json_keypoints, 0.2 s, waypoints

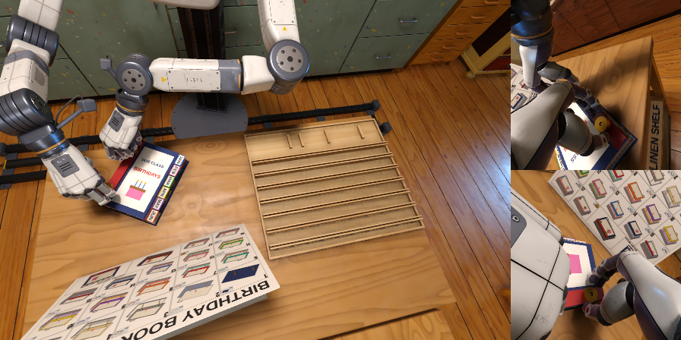R 658 -84 72, 0 0 -100, 75 67 0, 32, tips 14 23 125, 24 70 126, 6 70 125, -10 40 66, -22 40 58. L 541 -58 72, 1 0 -100, -83 56 0, 31, tips 15 -23 124, 24 -70 125, 6 -69 125, -10 -40 65, -21 -38 58. Base. Camera 815 269 656, -40 3 -92, -11 99 8
{"right": {"points": [658.3, -84.0, 191.5, 638.9, -101.2, 71.5, 677.6, -66.7, 71.5], "thumb": [14.4, 23.5, 124.6], "index": [23.7, 70.3, 125.7], "middle": [6.4, 70.3, 125.0], "ring": [-9.7, 40.3, 65.5], "little": [-21.8, 39.7, 58.3]}, "left": {"points": [540.5, -58.8, 192.0, 520.1, -43.8, 72.0, 562.6, -72.6, 72.1], "thumb": [15.0, -23.3, 124.5], "index": [24.0, -69.7, 125.1], "middle": [6.2, -69.5, 124.9], "ring": [-9.8, -40.4, 65.5], "little": [-21.5, -38.5, 58.4]}, "base": [0.0, 0.0, 0.000]}

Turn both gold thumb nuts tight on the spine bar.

{"right": {"points": [658.3, -84.0, 204.1, 638.9, -101.2, 84.1, 677.6, -66.7, 84.1], "thumb": [14.7, 22.8, 124.6], "index": [23.6, 70.2, 125.7], "middle": [6.3, 70.2, 125.0], "ring": [-9.7, 40.3, 65.7], "little": [-20.9, 39.7, 59.1]}, "left": {"points": [540.4, -57.8, 203.7, 520.1, -42.8, 83.7, 562.5, -71.5, 83.8], "thumb": [15.1, -22.5, 124.5], "index": [24.0, -68.3, 125.1], "ring": [-9.8, -40.4, 65.0], "little": [-21.4, -38.7, 59.7]}, "base": [0.1, -0.1, 0.000]}
